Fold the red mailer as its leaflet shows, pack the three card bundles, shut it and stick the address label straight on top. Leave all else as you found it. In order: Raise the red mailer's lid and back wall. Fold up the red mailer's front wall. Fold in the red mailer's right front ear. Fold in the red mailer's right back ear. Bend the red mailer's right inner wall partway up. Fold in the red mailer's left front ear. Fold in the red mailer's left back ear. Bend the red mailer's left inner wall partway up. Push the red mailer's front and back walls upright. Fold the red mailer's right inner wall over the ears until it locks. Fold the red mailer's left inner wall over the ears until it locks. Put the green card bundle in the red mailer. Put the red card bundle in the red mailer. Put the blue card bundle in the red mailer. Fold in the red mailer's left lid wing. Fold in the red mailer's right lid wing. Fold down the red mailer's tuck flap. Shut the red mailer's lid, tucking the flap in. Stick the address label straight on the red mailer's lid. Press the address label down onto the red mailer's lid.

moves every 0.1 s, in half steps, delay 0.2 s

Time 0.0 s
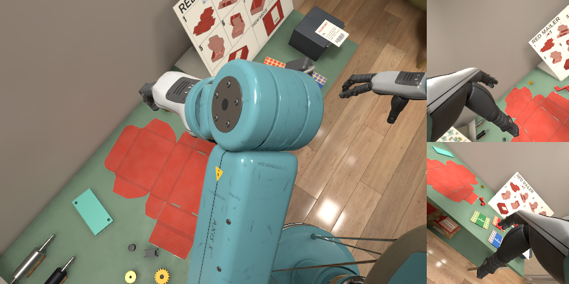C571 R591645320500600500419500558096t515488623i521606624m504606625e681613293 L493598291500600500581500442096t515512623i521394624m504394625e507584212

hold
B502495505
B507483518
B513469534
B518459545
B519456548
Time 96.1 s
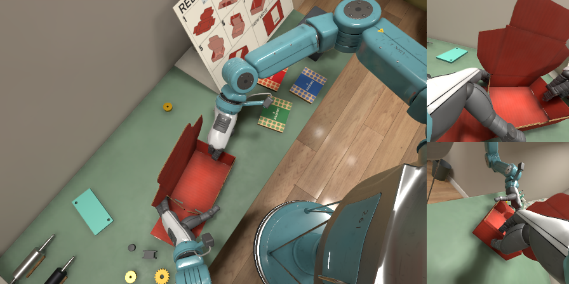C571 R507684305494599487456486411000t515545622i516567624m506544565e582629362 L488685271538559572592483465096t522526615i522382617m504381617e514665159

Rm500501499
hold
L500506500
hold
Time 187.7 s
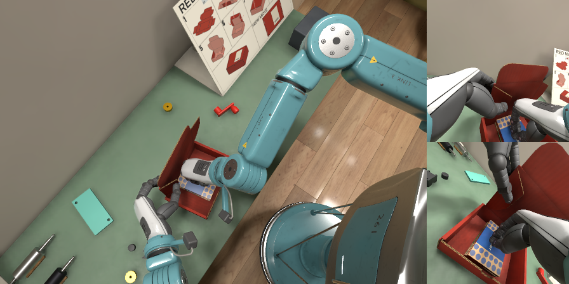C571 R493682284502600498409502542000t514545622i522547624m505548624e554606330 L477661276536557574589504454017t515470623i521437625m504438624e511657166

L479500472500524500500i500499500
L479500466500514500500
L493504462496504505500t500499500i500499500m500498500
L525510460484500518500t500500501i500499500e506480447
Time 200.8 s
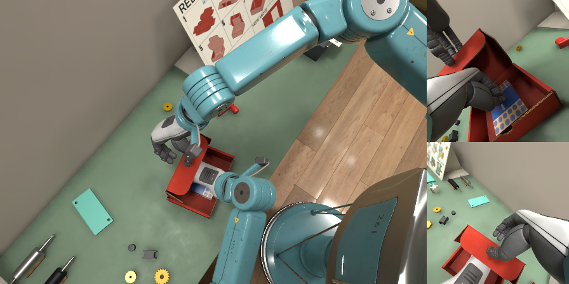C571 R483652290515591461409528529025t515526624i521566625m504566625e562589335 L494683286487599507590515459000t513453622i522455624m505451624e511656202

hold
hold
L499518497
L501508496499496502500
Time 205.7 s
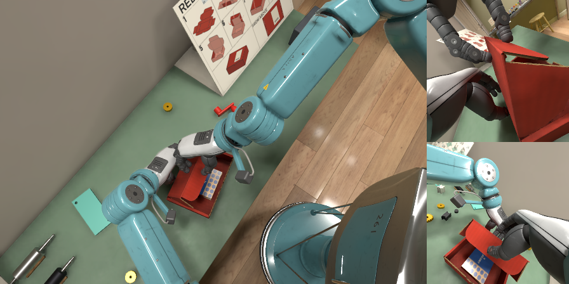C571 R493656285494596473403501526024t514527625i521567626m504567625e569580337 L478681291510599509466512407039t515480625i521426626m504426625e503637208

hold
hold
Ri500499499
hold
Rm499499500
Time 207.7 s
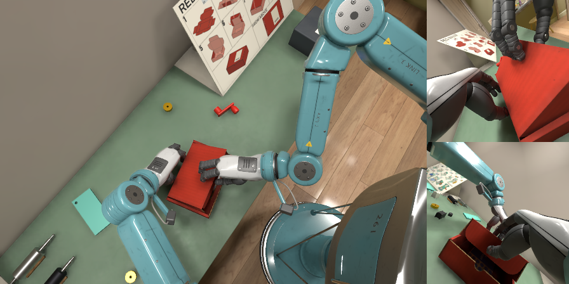C571 R502668281444582495418445519024t516527625i521567626m504567625e561602339 L478681291511599509466512407038t515480625i521426626m504426625e503637208

Rt498502499
R500502500501500503500 Li499500499
Ri500498500m499499500
Rt499501500i500499500 Li500499499
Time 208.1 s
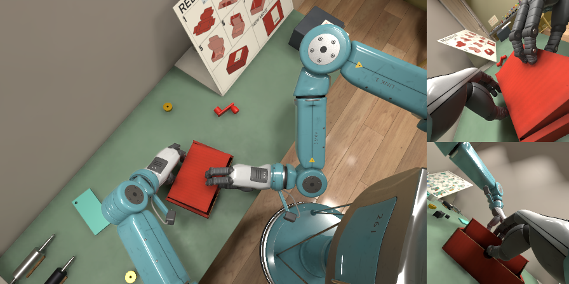C571 R505673280429570501431429514025t516528624i521568625m504568625e560619338 L478681291511599509466512407038t515480625i521427626m504426625e503637208

Rt500504499i500497499m500498499 Li500499500
Rt501506499i500496499
R500500500m501497499
R502498501t500506499 Li501500501
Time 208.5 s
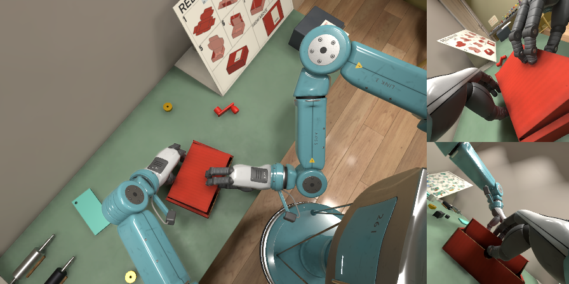C571 R505673280428570501431429514024t515528624i521567625m504567625e560619338 L478681291511599509466512407039t515480625i521426625m504426625e503637208

Rt500505499
Ri500496499
hold
hold
R498502499500496473500t500503499i500497499e516486524
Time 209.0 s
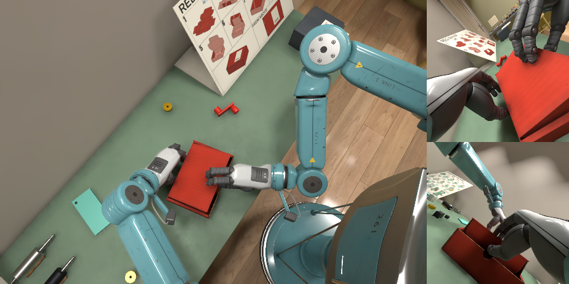C571 R505673280428570501431429514023t516529624i521567625m504567625e560619338 L478681291511599509466513407039t515480625i522426626m504426625e503637208

R497502501500494446500
R497502501501492437500i500499500m500499500
R496506499502494440500t499505499 L498498499
R494510498504496442500t500506499i500498500m500498500e496436486 L491486501500498500500i499500499
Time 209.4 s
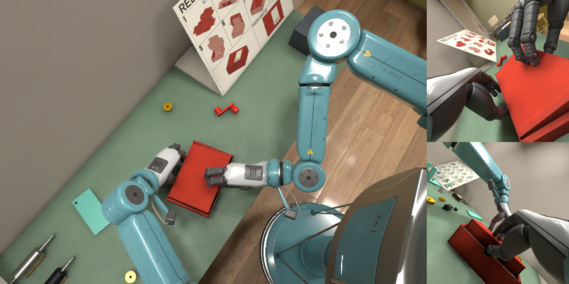C571 R505674280447585500416448511023t516528624i521565624m505567625e562615342 L478681291511599509466512407039t515480625i522426626m504426625e503637208

R492510499504498449500e491442481 L479472500501494498500
R494508500502500461500e491458481 L472458474503482497500
R496508499501500471500t499505499 L469450444504468495500
R496506499499500483500t499502500 L475444421508456496500e475504368
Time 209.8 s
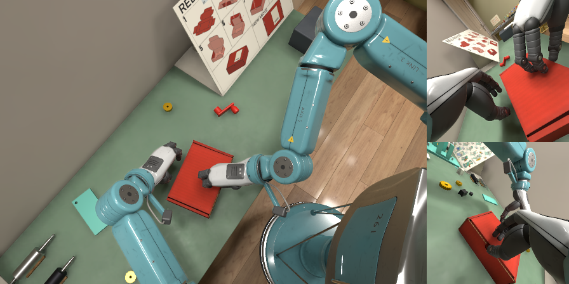C571 R505676280483599501402483508021t516529624i521564625m504567625e562602340 L475677291511599510469513406039t515480625i521426625m504426625e502635209

R501506498t499498500i500501500 L490444413509450499500
R502506501t500494501i500503501m500502501 L516448417510450503500
Ri500504501 L537450430510452507500
Rm499502501 L532470460507470504500
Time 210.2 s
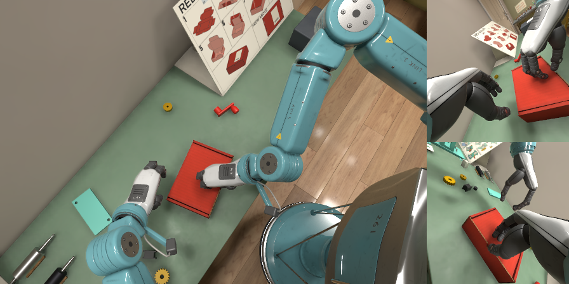C571 R505677280493600501401493508017t515532624i521564624m504565625e561599338 L471665275507598518501518402039t515480625i521426625m504426625e498636184

Ri500504501m499502501 L514488488
L501500503501500498500
Rm500502501
L502500501500500500500
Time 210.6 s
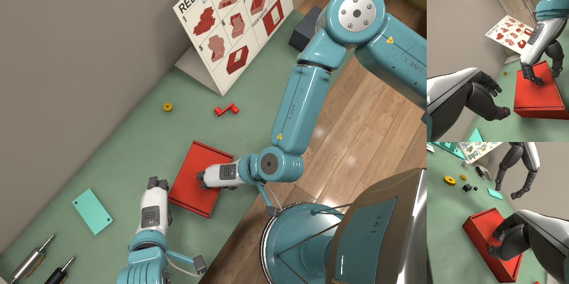C571 R505677280493600501401493508023t515527624i521566625m504566625e561599338 L476660267500597523519523404039t515480625i521426625m504426625e500635166

Ri500503501
hold
R500500500500500500500
hold
hold
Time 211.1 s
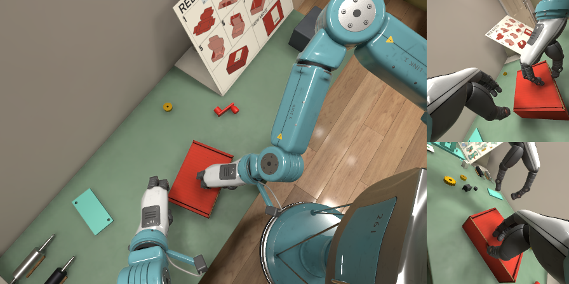C571 R505677280493600501401493508024t515527624i521566626m504566625e561599338 L476660268500597523519523404039t515480625i521426625m504426625e500635166

Ri500500499
hold
Ri500499500m500500499
R499504502i500499500 L503498497500498500500
R499508502 L506496494502494501500
R501508503501502498500i500499500m500499500 L520482475505480504500
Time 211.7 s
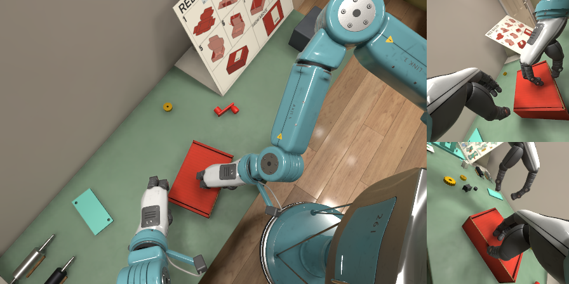C571 R505677280493600501401493508025t515527624i521568626m504567625e561599338 L476660268500597523519523404039t515480625i521426625m504426625e500635167

L538466453508462509500
L541462450510460509500
L531472462508470507500
L517484480503482503500
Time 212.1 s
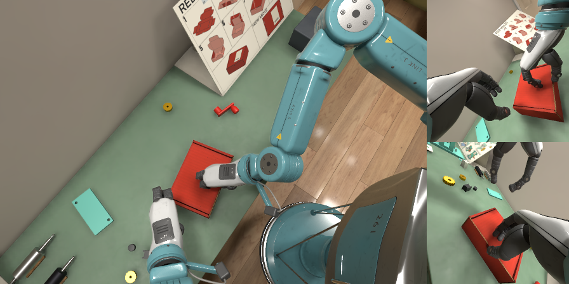C571 R505677280493600501401493508025t515527624i521567625m504567625e561599338 L480656262493596526532527409039t515480625i521426625m504426625e502634159

hold
Ri499499500
hold
hold
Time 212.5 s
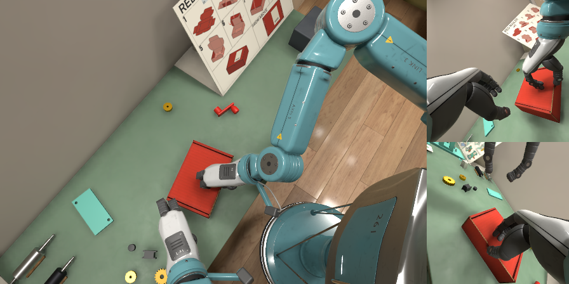C571 R505677280493600501401493508025t515527624i521567625m504566625e561599338 L484652257486595528544531416039t515480625i521426625m504426625e504634153

R501494503
R501474503
R502448520501494504500i500499500 L500500500
R504432545499484510500i501500500e556458547
R506432573497474516500e590464575
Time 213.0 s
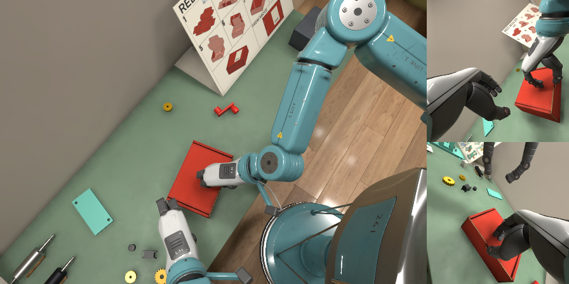C571 R505675280493600501401493508024t515527624i520566625m504566625e561598338 L484652257486595527544531416039t515480625i521426625m504426625e504634153

R508442595498468520500e613486588
R509450604497466522500e625494582
R508456599498466520500 L500502500500500500500
R504462579497472516500
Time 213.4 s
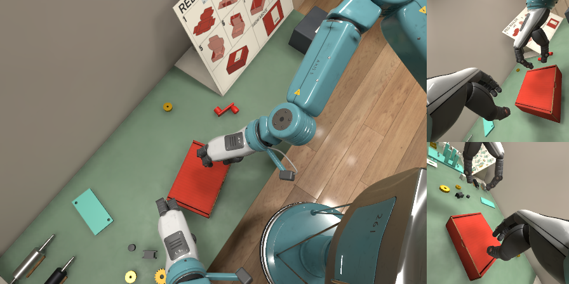C571 R506661294482598498402482492024t515527624i521566625m504566625e579591353 L484652257486595528544531416039t515480625i521426625m504426625e504633153

R503474556498480512500
R502486532500490506500e532498510
R500496513499496502500
hold
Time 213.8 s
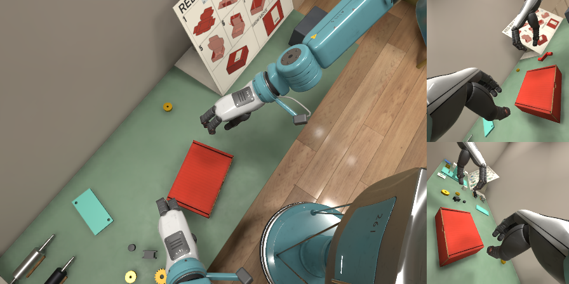C571 R507653310472596492408471474024t515527624i521566625m504566625e598590362 L484652257486595528544531416039t515480625i521426625m504426625e504634153

hold
hold
hold
B499500498
B493502487
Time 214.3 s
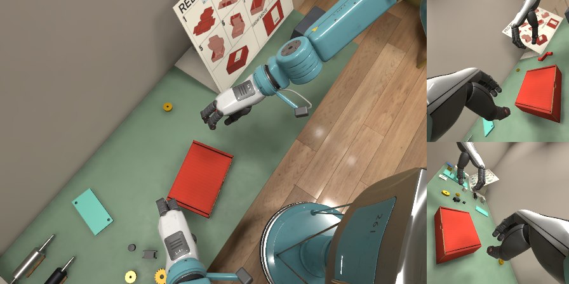C571 R507652313471595490409469471024t515527624i521566625m504566625e600590362 L484652257486595528544531416039t515480625i521426625m504426625e504634153

B484505470
B475508454
B470510444
B468511440
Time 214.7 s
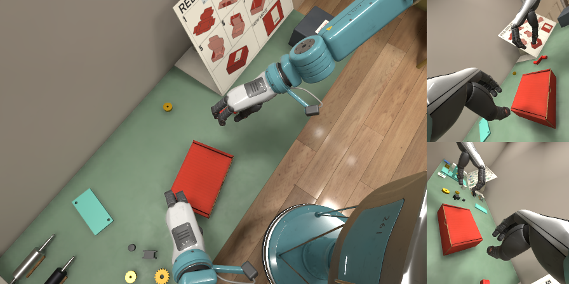C571 R516653316470595492408469477024t515527624i521566625m504566625e608590361 L489652262488595528539531413039t515480625i521426625m504426625e503634156

R500500500 B469510442
B473508450
B481506464
B491503483
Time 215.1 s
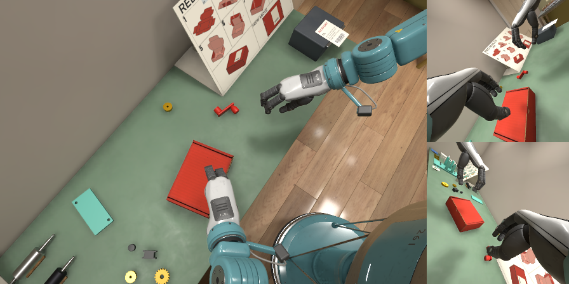C571 R544652322469595498405469494024t515527624i521566625m504566625e642590350 L508652274493595530522531408039t515480625i521426625m504426625e502634167

hold
hold
hold
hold
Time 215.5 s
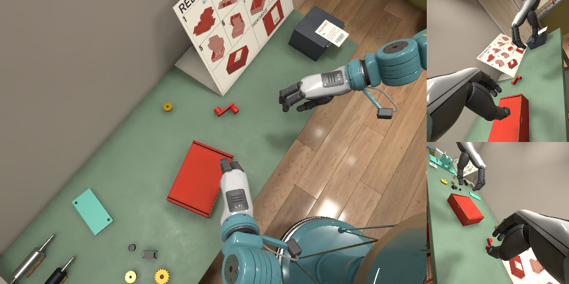C571 R551652323469595499405469498024t515527624i521566625m504566625e655590344 L513652276494595530518531407039t515480625i521426625m504426625e503634171

hold
hold
R505506510510494501500e510508503 L482508498496510501500t500495500i501502501m500504500
R510512520520488502500e517518505 L459518497489520501500t500494500i501504501m500505500
R519520533535482503500e527532508 L430528497485530501500t500494500m500505500
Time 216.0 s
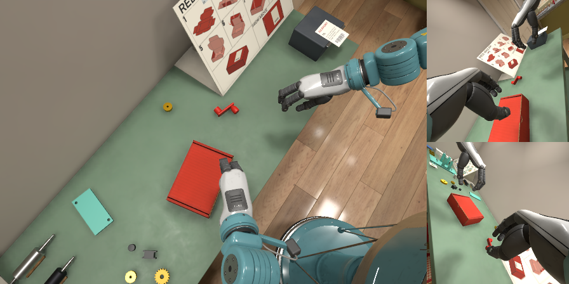C571 R551652323469595499405469498024t515527624i521566625m504566625e654590344 L513652276494595531518531407039t515480625i521426625m504426625e503634171

R525528546547476502500e533536508 L409536496481540500500t500495500i500506500m500505500
R534532557558472502500e540534506 L401538496479546502500t500495500i500507500m500505500
R540536565565468500500e545538504 L405538495480546502500t500495500i500507500m500505500e497498535
R543536568570468497500e548538501 L426530495485536501500t500495500i500507500m500505500e498500560
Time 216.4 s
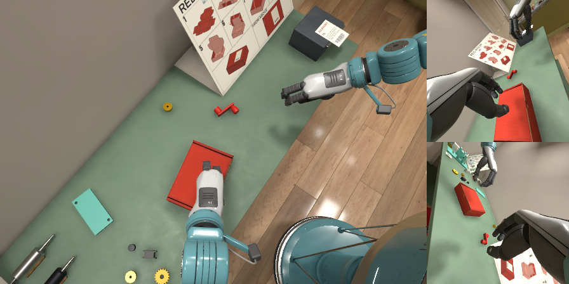C571 R554656330466592518407470478024t515527624i521566625m504566625e659596346 L499658275499598521498521402027t515474625i521431626m504432625e502631172

R547534569571470495500e549538497 L449520496489524501500t500495500i500507500m500505500e501498551
R552530567572470491500e550534493 L475510498493514502500t500495500i500507500m500505500e503498530
R555530566573470487500e554538490 Lt500495500i500507500m500505500
R557526564572470485500e555532486 L497500501499500502500t500495500i500507500m500505500
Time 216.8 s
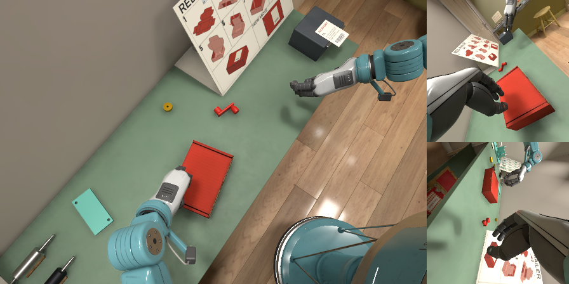C571 R563663346459575552415490448024t515527624i521566625m504566625e669604346 L484664274503599510472510405014t515468625i521439626m504438625e501630183

R562524562573472481500e552528483 L500500500t500494500i500506499m500505500
R565520558574472477500e555524480 Lt500494500m500506500
R569518555574472473500e556524476 Lt500495500m500506500
R572516552573472469500 Lt500493497i499505498m500503498
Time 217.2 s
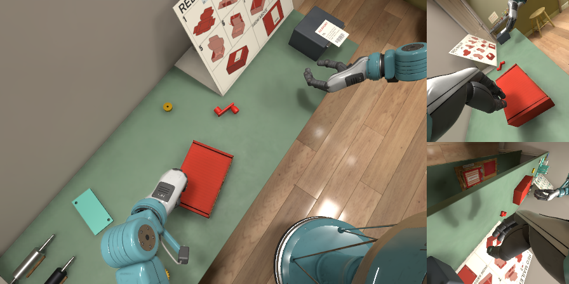C571 R575667360452546575430531436024t515527624i521566625m504566625e681611343 L483665274503600508470509405001t515462625i522447626m504444626e501630185

R575514547572470464500 Lt501484493i498511495m501504497
R577512541571470462500 Lt502483492i498513495m501504497
R578510537570470457500 Lt501492497i499507498m500501500
R574508530564470457500 Lt501498500i500503499m500499501
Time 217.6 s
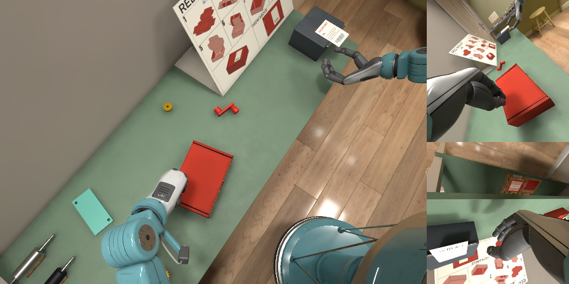C571 R590670372441515580454575452024t515527624i521566625m504566625e693615337 L483665274503600508470509405000t515457624i521449625m504449624e501631185

R566506523555474459500 Lt501499500i501503499
R551504516542480467500 Lt501498499
R535502509529486476500
R517500505514494488500
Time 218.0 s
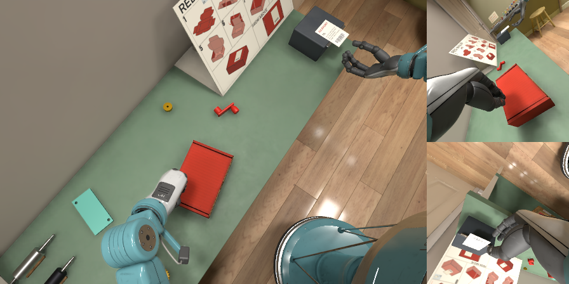C571 R605671378427500569488598487024t515527624i521566625m504566625e704618329 L483665274503600508470509405000t514458624i521449626m504449625e501631185

R504500501506498495500
R500500500
hold
hold
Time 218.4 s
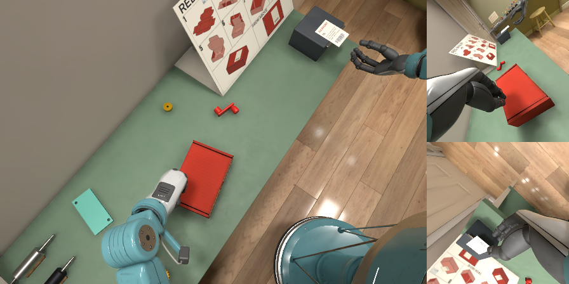C571 R610671379423500564500600500024t515527624i521566625m504566625e707618326 L483665274503600508470509405000t514458624i522449626m505449625e501631185

hold
R488506513
R476512528
R467514538499500502500
R463512537
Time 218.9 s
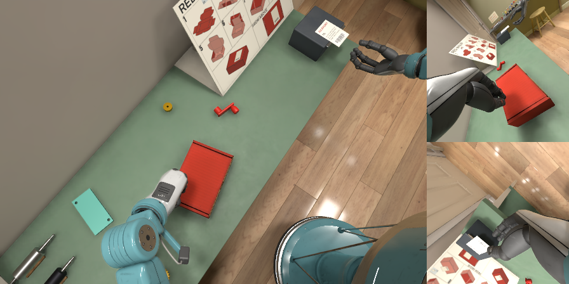C571 R609672380423500564500600501024t515527624i521566625m504566625e705618327 L483665274502600508470509405000t514458624i522449626m505449625e501631185

R468506530
R474502521
R486500512
hold
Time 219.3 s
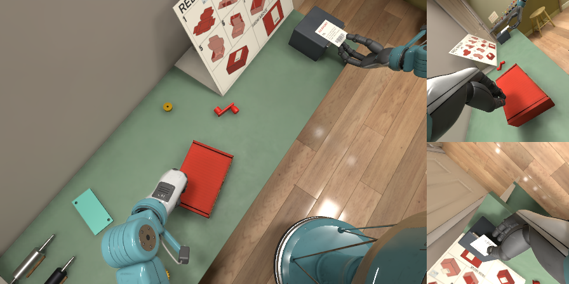C571 R603674387423499564499600500024t515527624i521566625m504566625e697617334 L483665274502600508470509405000t514458624i522449626m505449625e501631185

hold
hold
Rt500505500i500495500m500496500
hold
Rt500505500i500494500m500495500
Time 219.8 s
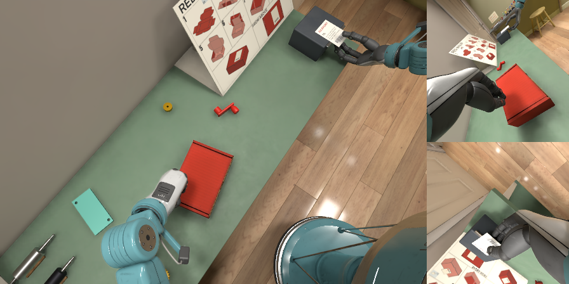C571 R600674389423499564499600500024t515527624i521566625m504566625e695616336 L483665274502600508470509405000t514458624i522449626m505449625e501631185

Rt500505500i500494500m500495500
Rt500504500i500494500m500495500
Rt500504500i500494500m500495500
Rt499505500i500494500m500495500
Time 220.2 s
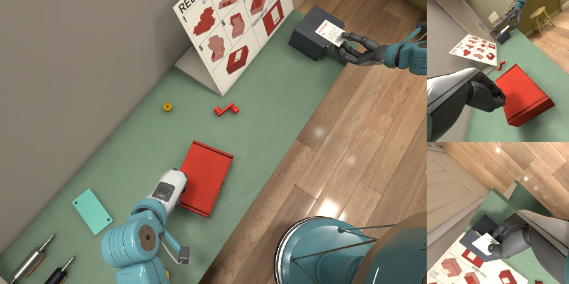C571 R600674389423499564499600500014t516532624i521561626m504562625e695616336 L483665274502600508470509405000t514458624i522449626m505449625e501631185

Ri500494500m500495500
Rt500505500m500495500
Rt500505500m500495500
Rt500503499i499496499m500500499
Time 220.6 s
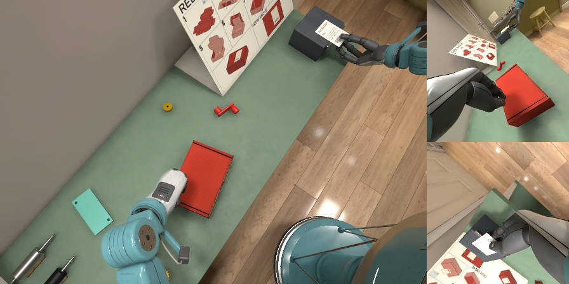C571 R600674389423499564499600500003t515537625i522554626m504556625e695616336 L483665274502600508470509405000t514458624i522449626m505449625e501631185

Rt501508497i499492497m500499499
Rt502514494i498488495m500497498
Rt502516494i499487495
R502488501m501495497
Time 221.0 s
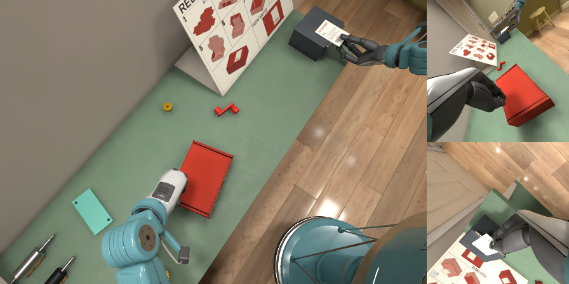C571 R600674389423499564499600500000t515539625i521552626m504553625e695616336 L483665274502600508470509405000t514458624i522449626m505449625e501631185

R502468501501502498500 Li500502499
R495448490501500498500
R483436476499498497500i497491496
R463448457497496495500m500495498
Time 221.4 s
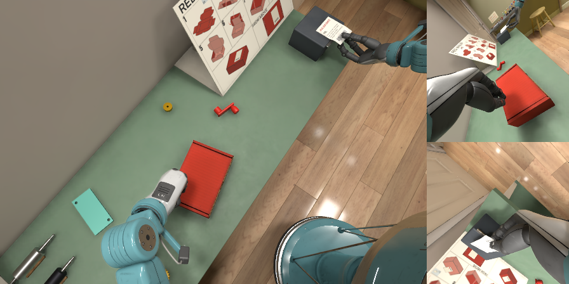C571 R600672389423499564499600500000t515540624i523549625m504553625e696616335 L483665274503600508470509405000t514458624i522449626m505449625e501631185

R443476440497494495500
R432496430497494495500
R431504428497494495500
R431506426497494495500
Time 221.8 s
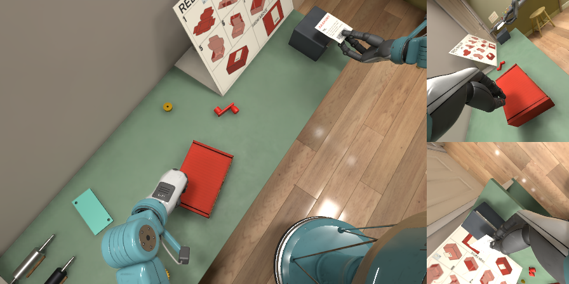C571 R593661380422503562503600499000t515540624i521549625m505553625e694615336 L483665274502600508470509405000t514458624i522449625m505449625e501631185

R429504425495494494500e422484534
R429504427495494494500e413484531
R429504427495494494500e410488526
R431506428495494494500e402488519
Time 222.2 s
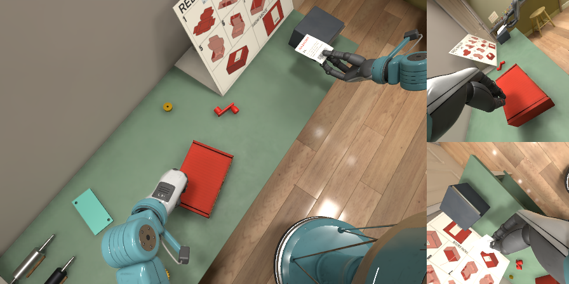C571 R578662364419507558507600497000t515540624i521549625m504552625e680613343 L483665274502600508470509405000t514458624i522449625m505449625e501630185

R431504428497494495500e400492512
R431504428497492495500e401494507 Li499503499
R429504425495492494500
R429502427495494494500
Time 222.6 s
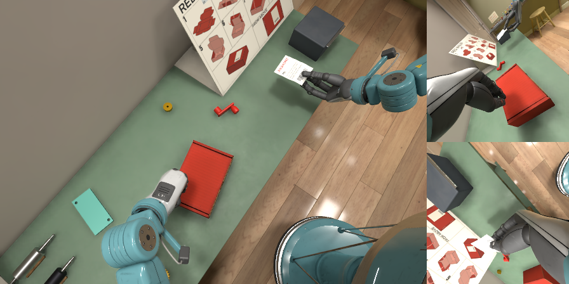C571 R563664349417512555511599495000t515540624i521549625m504552625e659610348 L483665274502600508470509405000t514458624i522449625m505449625e501630185

R429502427495494494500t503515494m500494497
R431504426495494494500
R431504426497494495500
R431504428497492495500
